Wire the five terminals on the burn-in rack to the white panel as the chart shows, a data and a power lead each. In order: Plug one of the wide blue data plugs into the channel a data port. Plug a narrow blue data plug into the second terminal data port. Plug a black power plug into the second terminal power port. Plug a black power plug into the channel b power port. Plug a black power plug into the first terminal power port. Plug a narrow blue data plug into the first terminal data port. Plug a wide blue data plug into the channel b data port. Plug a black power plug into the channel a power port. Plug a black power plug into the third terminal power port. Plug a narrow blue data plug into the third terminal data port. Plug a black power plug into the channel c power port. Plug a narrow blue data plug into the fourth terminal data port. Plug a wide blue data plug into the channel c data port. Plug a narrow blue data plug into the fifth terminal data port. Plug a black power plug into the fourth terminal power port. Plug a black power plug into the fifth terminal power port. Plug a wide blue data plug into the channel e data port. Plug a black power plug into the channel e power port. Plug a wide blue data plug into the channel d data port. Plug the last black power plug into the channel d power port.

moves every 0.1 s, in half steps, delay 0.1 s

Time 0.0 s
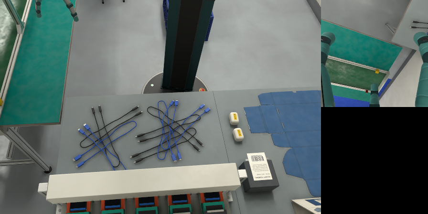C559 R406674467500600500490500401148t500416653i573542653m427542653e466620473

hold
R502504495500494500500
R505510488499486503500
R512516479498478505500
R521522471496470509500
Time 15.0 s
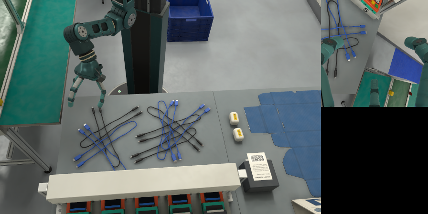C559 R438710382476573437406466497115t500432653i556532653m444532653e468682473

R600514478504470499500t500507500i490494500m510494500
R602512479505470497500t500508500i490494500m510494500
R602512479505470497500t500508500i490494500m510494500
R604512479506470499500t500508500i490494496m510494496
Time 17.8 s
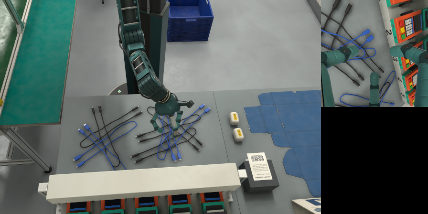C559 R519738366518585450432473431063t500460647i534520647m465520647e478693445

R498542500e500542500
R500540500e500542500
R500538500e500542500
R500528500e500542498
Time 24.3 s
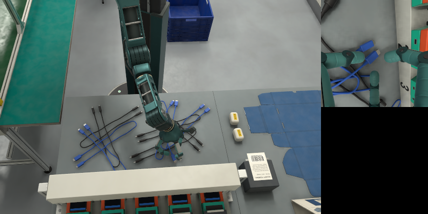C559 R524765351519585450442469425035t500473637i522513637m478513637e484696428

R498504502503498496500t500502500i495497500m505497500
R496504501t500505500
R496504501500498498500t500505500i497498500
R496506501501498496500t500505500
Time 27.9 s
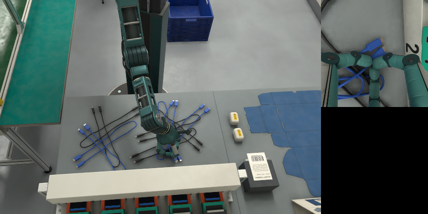C559 R523769352524585453442474423002t500486635i504503635m492505636e483695426

R501470510498500500500t500506496i491495493m511493492
R499464508492502499500t500506496m512493492
R505460505486504498500
R522446501480506497500
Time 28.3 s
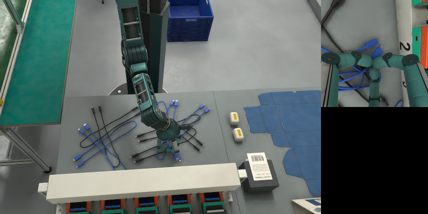C559 R523763354524583450441471424002t500487635i504502636m492505637e482698431

R542434502477508495500t500507496i490494492
R560432505479510495500
R570436504484512496500
R576440503489514492500
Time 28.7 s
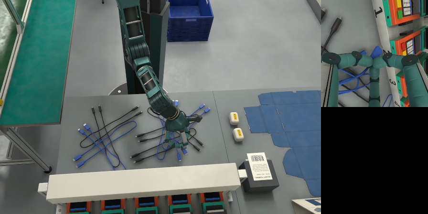C559 R535748354522573436435462434001t500488636i504502636m492505637e485702440

R578440503493516491500t500507495m513492490
R579442501496518489500
R580444494497518490500
R576446479503518492500
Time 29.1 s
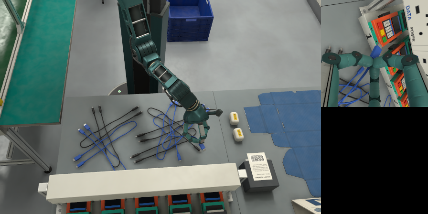C559 R550737354519570431426464444001t500488636i504502636m492505637e490701440

R566454463509518495500
R546470448512518500500
R525486443515516506500
R511494453513510506500
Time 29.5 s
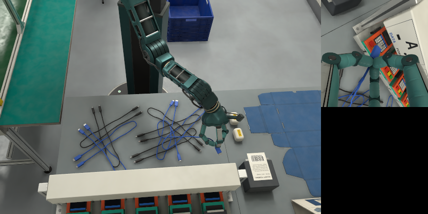C559 R562729344509575435418468453001t500488636i504502636m492505637e504687426

R503496468508504503500
R500498486504502503500
hold
R498500502
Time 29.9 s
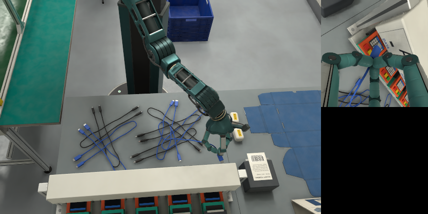C559 R562728340505578437417468454001t500488636i504502636m492505637e507681422

R498500500
R500500500498502500500
R500500498494512499500
R500500500492520499500
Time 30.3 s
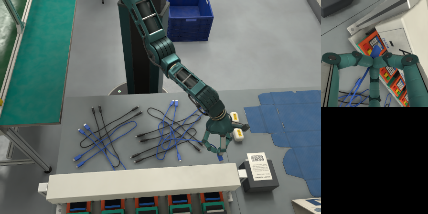C559 R562728339503577436416468457001t500488636i504502636m492505637e507682423

R500500500490522499500
R498498500488522498500
R498498498488524500500
R498500498488524500500
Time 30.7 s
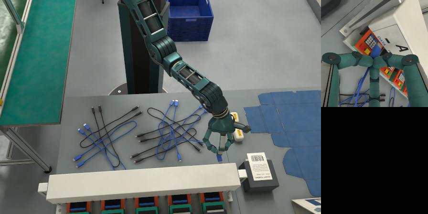C559 R561728339492571430410466475001t500488636i504502636m492505637e509684426

R500500498488522498500
R500500500488520498500
hold
hold
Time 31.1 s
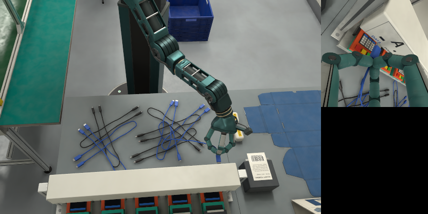C559 R561728339483566427407465490001t500488636i504502636m492505637e511684428

hold
R503492492496498499500
R506488487492498499500
R504492488492498499500
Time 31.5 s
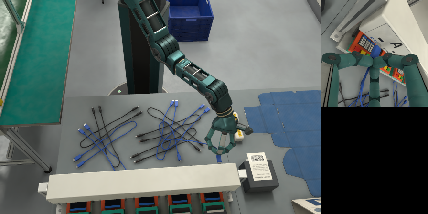C559 R562726337484564425407465490001t500488636i504502636m492505637e511684428

R499502494
R495506495
R495506495
R495506495
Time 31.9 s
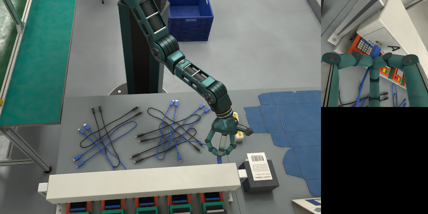C559 R561727336485563424407465490001t500488636i504502636m492505637e510684428

R497506495
R499504494
R499502492
R500500488
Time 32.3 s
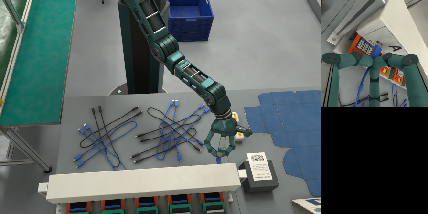C559 R561728335485563424407465490001t500488636i504502636m492505637e510684427

R502500486
hold
hold
R498498490
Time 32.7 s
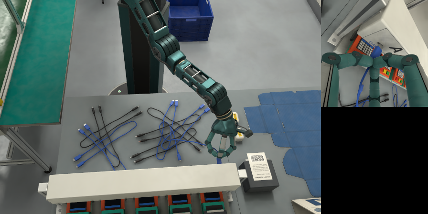C559 R562728335485563424407465490001t500488636i504502636m491505637e511683427

hold
hold
R497500495
R497500506
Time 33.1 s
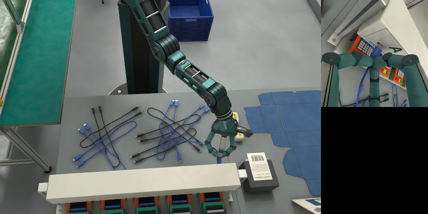C559 R562728335485563424407465490001t500488636i504502636m492505638e511683427

R498500514
R499502520t500506496i491495492m512493491
R502500516
R503498508
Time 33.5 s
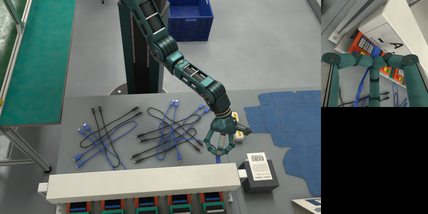C559 R561728338485563424407465490001t500488636i504502636m492505638e510686430

Ri490494492
hold
Rm513492490
Rt500507495i490494491
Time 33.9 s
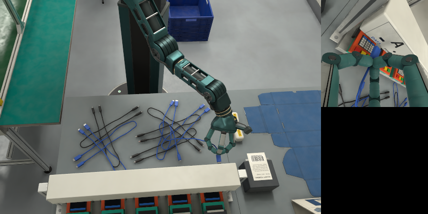C559 R562728338485563424407465490001t500488636i504502637m492505638e510686430

R500496498500498500500t500506496i491495492m512493491
R503490492496490501500
R504486488494488501500
R499494490
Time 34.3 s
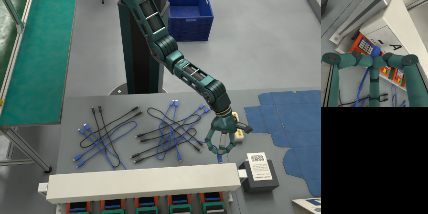C559 R562726337488561421408464486001t500488636i504502637m492505638e509686429

R495502491
R495506495
R496506497
R496506497
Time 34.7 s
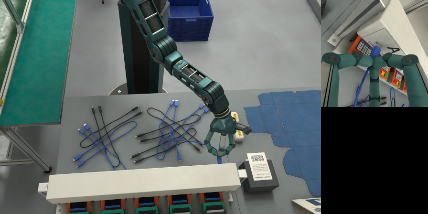C559 R562727336489561421408464485001t500488636i504502637m492505638e509686429

R497504495
R499502494
R501500492t500505497i492495494m511494493
R501500490i491495493m512493492
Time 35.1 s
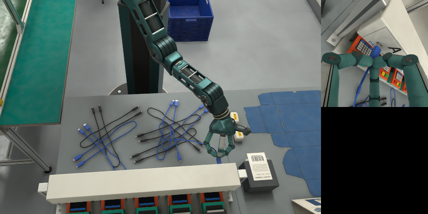C559 R561728335489561421408464485001t500488636i504502637m492505638e509685428

R502500488t500507496i490494492m513493491
Rt500507495i489494491m514492489
hold
hold
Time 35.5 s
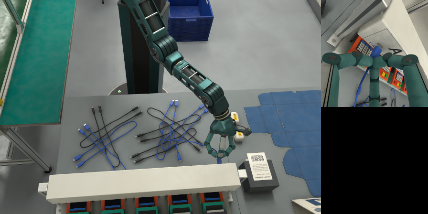C559 R562728335489561421408464485001t500488636i504502637m491505638e509684428

R500498488500500502500
R500496484499500506500
R501496480498500512500
R501498478498500514500
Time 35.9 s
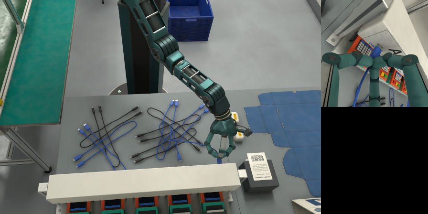C559 R562728334486560421410460485001t500488636i504502637m491505638e511682426

R501496478498500512500
R499496478497500508500
R497498479498500498500
R498500486500500488500
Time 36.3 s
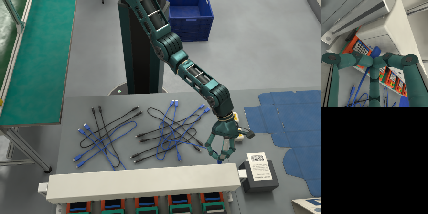C559 R562728333484559421412455485001t500488636i504502637m491505638e513680425

R497500490500502484500
R497500495500502484500
R496502501
R499502508
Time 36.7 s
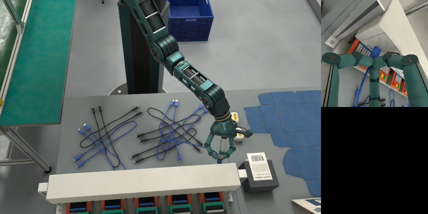C559 R562728333489561421408464485001t500488636i504502637m492505638e509684427

R499502508500500500500
Ri490494491m513493490
Rt500508495i489494490m514492489
hold
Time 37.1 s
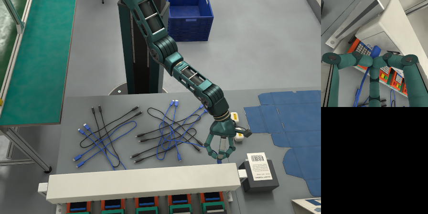C559 R562728333489560421408464485001t500488636i504502637m492505638e509684427

hold
R499500504t500503496i495497493m508495492
R497498504t500496499i506504498m498501496
R497494508t500490501i514508499m490506498
R498486514t500490502i514508501m488507500
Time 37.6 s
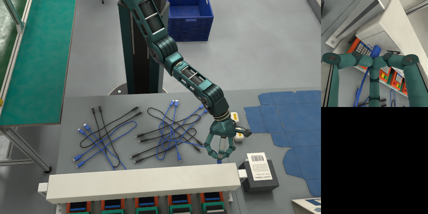C559 R561728334489561421408464485004t500486635i506504635m491505636e509685428

R499474520t500494501m491505502
R497466524m496502501
R495476518
hold
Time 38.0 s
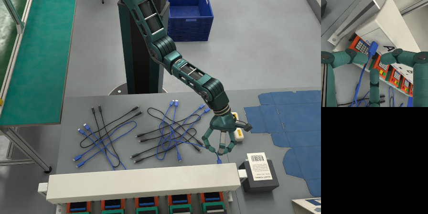C559 R561722338490561421408465485027t500478637i518511637m481511637e508688431

hold
hold
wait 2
R502500500
hold
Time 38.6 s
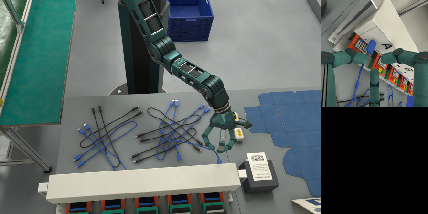C559 R561722338489561421408464485027t500478637i519511637m481511637e508688431

hold
hold
R498482516498500498500t500495500i505503500m496503500
R491468537497498495500t500489500i510505500m491505500
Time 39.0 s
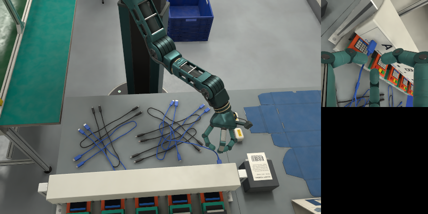C559 R561722338489561421408464485027t500478637i519511637m481511637e508688431

R471474562495492493500t500487506i514508508m487508508
R450488582493486491500t500487510i512507510m487507510
R435508587495482495500
R429524583502482500500i503502504
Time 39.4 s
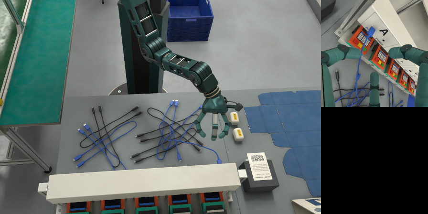C559 R554717353499558418407469479059t500462644i533519645m467519645e499698441

R430538577507480505500t500498501
R431544571511480508500t500498501
R432552565515480510500t500499500
R435562559519480511500
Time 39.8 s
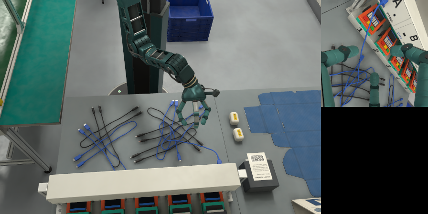C559 R538727371510564424414467462065t500459647i535520647m465520647e481709458

R439574542525482512500
R445584518530488513500
R462588484534492513500
R482582455533494511500
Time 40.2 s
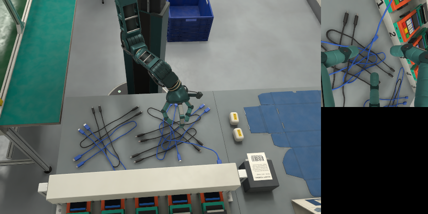C559 R527744376511579440421470446064t500459647i535520647m465520647e478709458

R497574441521496507500
R503564442
R503550452502500500500
R501534464
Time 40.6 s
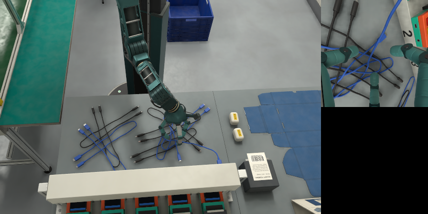C559 R527757365510585448423473442064t500459647i535520647m465520647e481706447

R501518480
R501506492
hold
hold
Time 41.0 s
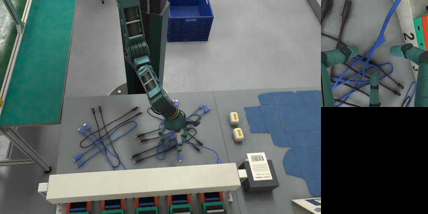C559 R527761362510585448423474442064t500459647i535520647m465520647e483704443

R503502494t500502497i498499496m503498496
R506508489t500507493i493496490m508496490
R506508485500498500500t500512490i490494490m511494491
R506510487i490494493m510494494
R506510487500498500500t500506496i491495498m509495498
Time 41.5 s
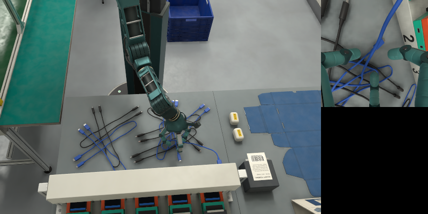C559 R528762359510585448423473442045t500469639i527515638m474515638e484702440

R506508487t500503499i495497499m505497499
R504508486t500503500i495497500m505497500
R504508486500498500500t500505500i495497500m504498500
R504508486t500506500i496498500
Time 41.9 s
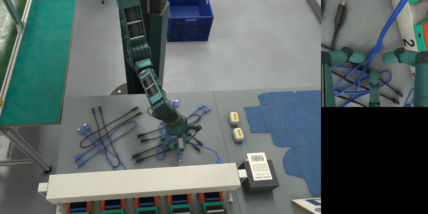C559 R529764356510585448424473441030t500474637i519511637m481511637e485700436

R504510486
R504508486t500501500
R504510486500498500500t500501498i497498498m504498498
R503516492t500502500i499500500m501500500
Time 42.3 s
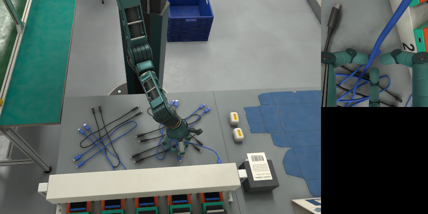C559 R530766354511585448424473440023t500479637i516509636m483510637e486698432

R500520498t500502499i497498499m503498499
R500520500t500502501i501501501m498501501
R500514498
R500508500
